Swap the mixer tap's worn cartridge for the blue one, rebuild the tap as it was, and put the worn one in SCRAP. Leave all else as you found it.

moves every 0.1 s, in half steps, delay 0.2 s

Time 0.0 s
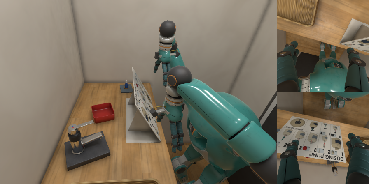C532 R533588436500600500532500405126t500425646i512574647m488574647e551566498 L531608357500600500468500595126t500575645i512426647m488426647e580575306

hold
R500496500 L500496500
R502486501e500488500 L502484501e486504496
R504470501499500502500e502472501 L502470501e479500496
R503458499e506460502 L502458501499500502500e481488497
R502450501e507454497 L503448499e484478502
R503444502e506452494 L503440499e488472507
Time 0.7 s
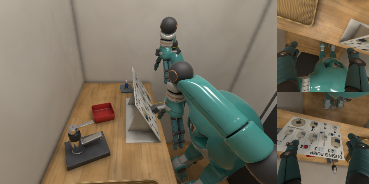C532 R534583436499600499532500405126t500425646i512574647m488574647e551564498 L532603357500600500468500595126t500575645i512426647m488426647e578575306

R503448502e507456497 L502448501500500500500e493468507
R502454501499500502500e504458501 L502456501e498466506
R502456501e504458501 L502458501499500502500e501464506
R502460501e503458502 L502458501e504464505
R502462501e503458502 L502458501e507462504
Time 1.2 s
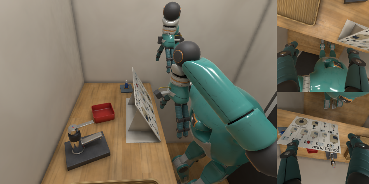C532 R534569436498600499532500405126t500425646i512574647m488574647e553552497 L533588357499600499468500595126t500575645i512426647m488426647e575567307

R506454502501500503500e508456503 L502456501e512456508
R518442505497500508500e522450510 L502456501e513456509
R539426513496500514500e542442516 L502458501e515456510
R553416518495500516500e558440521 L500460500e516460513
R559418519495500516500e564440523 L498466499e516464513
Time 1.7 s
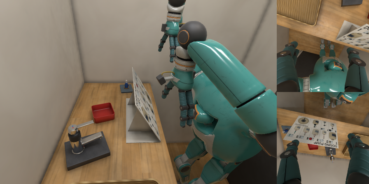C532 R536557437496600498532500405126t500425646i512574647m488574647e556539498 L533578357498600499467500595126t500575645i512426647m488426647e577556309

R555430519495500516500e565444525 L495476497e517468514
R541450515497500512500e557456523 L492488497501500498500e517474514
R517478506498500506500e528478511 L489506498502500497500
hold
hold
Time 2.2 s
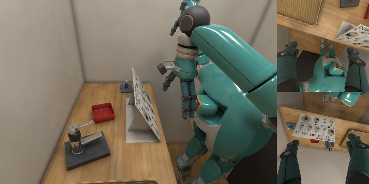C532 R551537442481598494532500405126t500425646i512574647m488574647e572524505 L532569357499600500468500595126t500575645i512426647m488426647e582546313

R503496499
hold
L504496501500500500500
Le510488499
Le518474502
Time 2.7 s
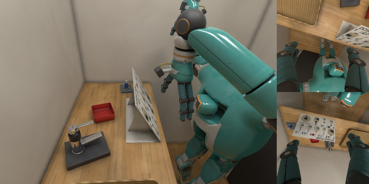C532 R550537442481598494532500405126t500425646i512574647m488574647e573524505 L531571357500600500468500595126t500575645i512426647m488426647e582546313

L502496501e524466504
Le526462508
Le525464509
Le522468510
Le518474509
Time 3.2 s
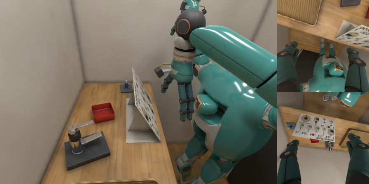C532 R550537442481598494532500405126t500425646i512574647m488574647e573524505 L531571357500600500467500595126t500575645i512426647m488426647e586540314

hold
hold
L500498500
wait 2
B500500499
B502499493
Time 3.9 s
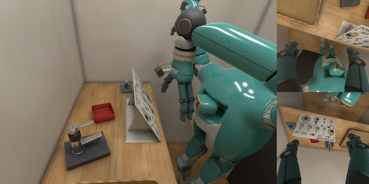C532 R550537442481598494532500405126t500425646i512574647m488574647e573524505 L531571357500600500468500595126t500575645i512426647m488426647e590535316

B505497484
B508494474
B511492464
B514491455
B516489447
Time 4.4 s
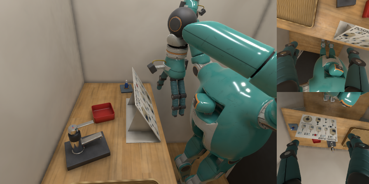C532 R549537446480598495527500404126t500425646i512574647m488574647e575524508 L525571363500600500473500596126t500575645i512426647m488426647e583535318

R500500500 B517488441
B519486434
B521485428
B522484424
B523483421
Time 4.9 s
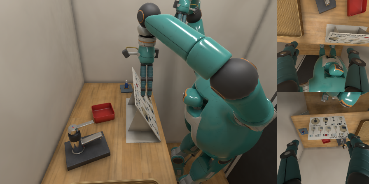C532 R547537466480598499505500400126t500425646i512574647m488574647e584524519 L505571389500600500495500600126t500575645i512426647m488426647e554535332

B524482419
B524482419
B523482419
B523483420
B522484424
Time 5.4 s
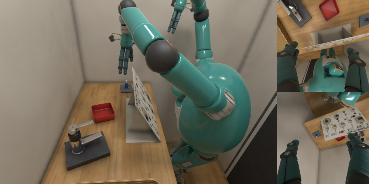C532 R550537493480598505475500403126t500425646i512574647m488574647e601524532 L488571432500600500524500597126t500575645i512426647m488426647e518535362

B521485427
B520486433
B518487439
B516488446
B514490452
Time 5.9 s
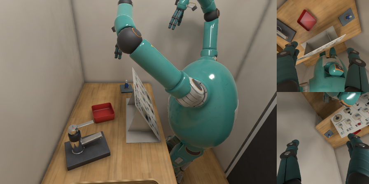C532 R560537515482598510450500414126t500425646i512574647m488574647e621524539 L483571473500600500550500587126t500575645i512426647m488426647e493535399

B512492462
B509494471
B506496480
B503499490
hold
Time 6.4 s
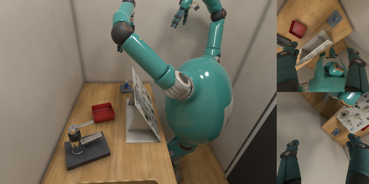C532 R567537526484598512438500422126t500425646i512574647m488574647e633524541 L486571495500600500562500579126t500575645i512426647m488426647e483535424

hold
hold
hold
L499502497t500499500i500501500m500501500
L489510473500492500500t500491500i500509500m500509500
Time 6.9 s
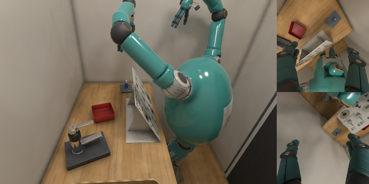C532 R568537526484598513437500423126t500425646i512574647m488574647e634524541 L486571497500600500563500578126t500575645i512426647m488426647e483535426

L476518446500484500500t500488500i500512500m500512500
L463526421500480500500t500489500i500511500m500511500
L457530405500476500500t500492500i500511500m500511500
L456534399500474500500t500493500i500511500m500511500
L455534401500474500500t500494500i500511500m500511500e494524396
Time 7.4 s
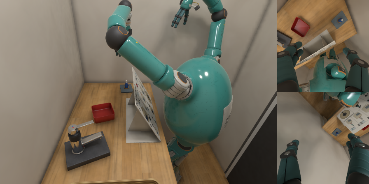C532 R568537526484598513437500423126t500425646i512574647m488574647e634524541 L481575485500600500553500585107t500563646i512439647m488439647e479537416

L455534401500472500500t500494500i500511500m500511500
L456532402500472500500t500494500i500511500m500511500
L456534399498474499500t500493500i500511500m500511500
L455534401497474501500t500492500i500511500m500511500
L455534401497474501500t500491500i500505500m500505500
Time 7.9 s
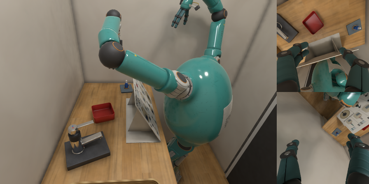C532 R568537526484598513437500423126t500425646i512574647m488574647e634524541 L469584458500600501530499595080t500553646i512455647m488455647e478545388

L456534399500472500500t500491500i500505500m500505500
L456534399500472500500t500491500
L455534401500474500500t500492500
L455534401499474502500t500491498i500509498m500509498
L455534401499474502500t500497500i500501500m500501500
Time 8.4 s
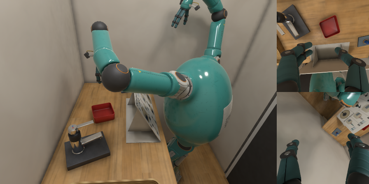C532 R568537526484598513437500423126t500425646i512574647m488574647e634524541 L457594430500600501505499600059t500540646i512464647m488464647e483556366

L456534399498474499500t500499500i500499500m500499500
L455534401498474499500
L455534401499472502500
L455532401499472502500e527524470
L456532402500474500500
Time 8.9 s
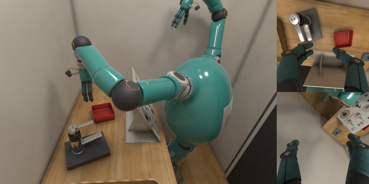C532 R568537526484598513437500423126t500425646i512574647m488574647e634524541 L446602406501600500483500599052t500536646i512466647m488466647e493564352

L457532405500476500500
L462530416499478502500
L469524434499482502500
L484512463499490502500
hold
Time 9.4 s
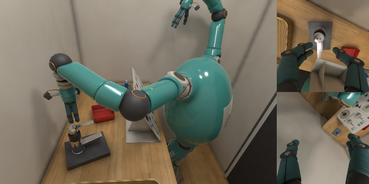C532 R568537526484598513437500423126t500425646i512574647m488574647e634524541 L434611378500600500459500591053t500536646i512466647m488466647e499568346

hold
hold
L499522502
L498544503
L501556503
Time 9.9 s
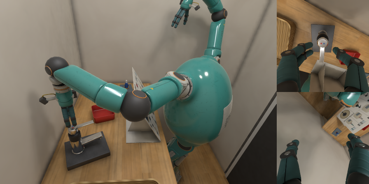C532 R568537527484598513437500423126t500425646i512574647m488574647e634524541 L433613376499600500456500590053t500536646i512466647m488466647e500568345

L501554503t500496500i500504500m500504500
L500546500t500495500i500505500m500505500
L500532500t500495500i500505500m500505500
L500516500t500495500i500505500m500505500
Lt500495500i500505500m500505500
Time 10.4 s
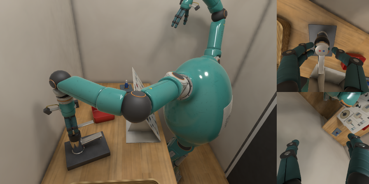C532 R568537526484598513437500423126t500425646i512574647m488574647e634524541 L433626376500600500456500590046t500532646i512469647m488469647e501568345

L500500500t500495500i500505500m500505500
Lt500494500i500499500m500501500
Lt500499500i500501500m500501500
Lt500485495i500513497m500512497
Lt500471486i500526491m500525491
Lt500462478i500533486m500533486
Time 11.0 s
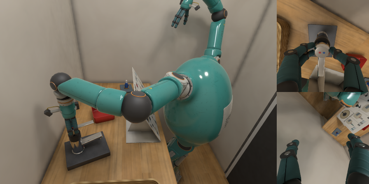C532 R569537526484598513437500423126t500425646i512574647m488574647e634524541 L433627376500600500456500590037t500526646i512472647m488473647e501568345

L500498500t500463479
L500494500t500463480i500533487m500532487
L500490500
L500484500e498506499
L500480500
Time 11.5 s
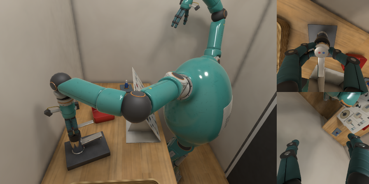C532 R568537526484598513437500423126t500425646i512574647m488574647e634524541 L433627376500600500457500590032t500523644i512474646m488475646e501568345

L500478500
L500478500
L500472500
L500474500
hold
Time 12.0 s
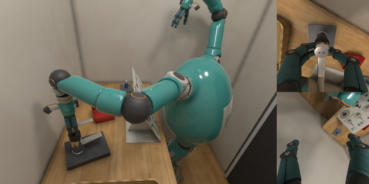C532 R568537526484598513437500423126t500425646i512574647m488574647e634524541 L432623376500600500456500590032t500523644i512474647m488475646e501569344

L500502500
hold
hold
L497488519t500466482i500531488m500530488
L490476541t500471487i500526491m500525491
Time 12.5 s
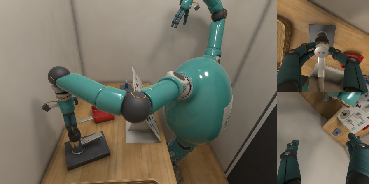C532 R568537527484598513437500423126t500425646i512574647m488574647e634524541 L432621376499600500457500590032t500523644i512474647m488475646e500569345

L485482560t500475490i500522493m500522493
L481504566t500478492i500520494m500519494
L483532563t500480493i500519495m500518495
L484554557t500481493i500518494m500517495
L485570552t500482494i500517495m500516496
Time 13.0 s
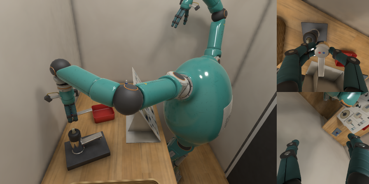C532 R568537527484598513437500423126t500425646i512574647m488574647e634524541 L429620389500600500456500590033t500524645i512474647m488474646e494566350

L486582551t500483494i500516495m500515496
L486588551
L487590549m500514496
L488592540t500484495i500515496
L491592532e463508543
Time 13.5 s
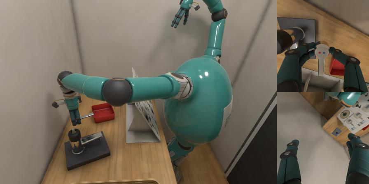C532 R568537526484598513437500423126t500425646i512574647m488574647e634524541 L425641403500600500457500590033t500524645i512474647m488475647e485565359

L495588518
L497574508
L500558500m500513496
L500534500t500488496i500511497m500510497
L500516500t500496499i500504499m500503499
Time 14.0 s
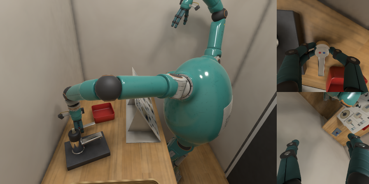C532 R568537527484598513437500423126t500425646i512574647m488574647e634524541 L423664409500600500457500590033t500525645i512474647m488475647e476568369

L500508500t500501500i500499500m500499500
Lt500502500i500498500m500498500
L500502500t500503500i500497500m500497500
Lt500504500i500496500m500496500
Lt500508500i500492500m500492500
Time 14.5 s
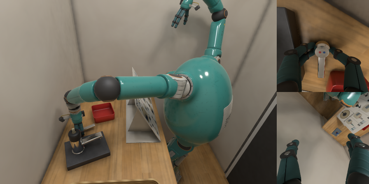C532 R569537526484598513437500423126t500425646i512574647m488574647e634524541 L423667409500600500457500590038t500527646i512472647m488473647e475570371

Li500493500m500494500
L500490500t500504500i500496500
L500458500t500506500i500495500m500495500
L501426498500502500500i500497500
L506412487500508500500
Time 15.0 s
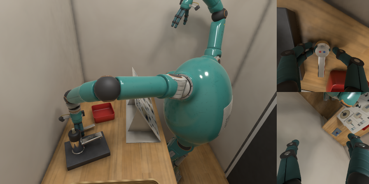C532 R568537527484598513437500423126t500425646i512574647m488574647e634524541 L423666409500600500457500590052t500535646i512465647m488466647e475570371

L506410476500516500500
L510412463498528499500
L512414455498538499500
L514414452500542500500
L516418450500542500500
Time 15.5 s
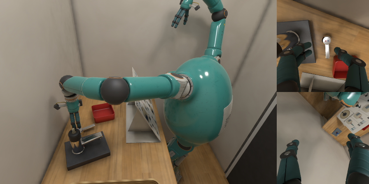C532 R568537526484598513437500423126t500425646i512574647m488574647e634524541 L425642403499600500471500596060t500539646i512462647m488462647e483565361

L514422452498540499500
L513436451499536497500
L516456439501536498500e530514469
L520476429500536500500
L519492431500532500500
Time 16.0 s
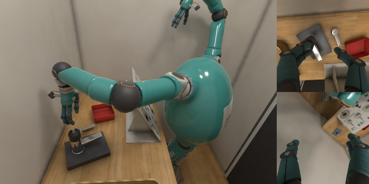C532 R569537526484598513437500423126t500425646i512574647m488574647e634524541 L428623391500600500505500600060t500539646i512462647m488462647e492565352

L516498443498524499500
L508502469498512499500
hold
hold
L500500500500500500500
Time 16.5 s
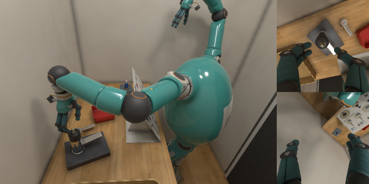C532 R569537526484598513437500423126t500425646i512574647m488574647e634524541 L433620376500600500529500596060t500539646i512462647m488462647e500569345

hold
L500506500
L500526500
L500548500
L499562497
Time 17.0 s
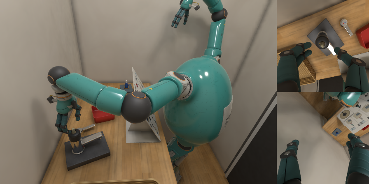C532 R569537526484598513437500423126t500425646i512574647m488574647e634524541 L433621376500600500529500596060t500539646i512462647m488462647e500569345

L500562500t500495500i500505500m500505500
L500550500
L500534500t500495500i500505500m500505500
L500516500t500495500i500505500m500505500
Lt500495500i500505500m500505500
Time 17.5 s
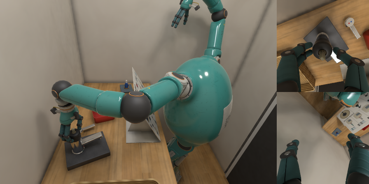C532 R568537526484598513437500423126t500425646i512574647m488574647e634524541 L433636375500600500529500596053t500536646i512466647m488466647e500569345

L500500500t500495500i500505500m500505500
Lt500492498i500506499m500506499
Lt500476492i500518495m500518495
Lt500463483i500529490m500529490
Lt500460481i500532488m500532488
Lt500460481i500533488m500533488
L500496500t500461481
L500494500
L500490500
L500484500
